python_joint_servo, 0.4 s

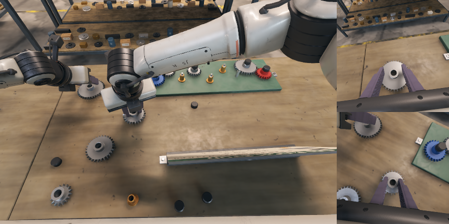R joints 99 -4 -112 86 -99 61 72, 475 113 855, 31 13 -94, 39 -92 0, 31. L joints 85 57 -103 103 45 -53 -112, 610 302 865, 64 4 -77, 6 -100 0, 54. Torso joints 343. Base. Camera 144 -1 1302, 59 -1 -81, -1 -100 0
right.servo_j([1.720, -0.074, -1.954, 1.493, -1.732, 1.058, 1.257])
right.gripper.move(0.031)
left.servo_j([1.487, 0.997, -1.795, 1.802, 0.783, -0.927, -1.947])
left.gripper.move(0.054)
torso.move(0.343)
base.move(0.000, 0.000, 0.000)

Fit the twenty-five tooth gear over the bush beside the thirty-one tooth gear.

right.servo_j([1.830, 0.060, -1.868, 1.546, -1.622, 1.144, 1.156])
right.gripper.move(0.000)
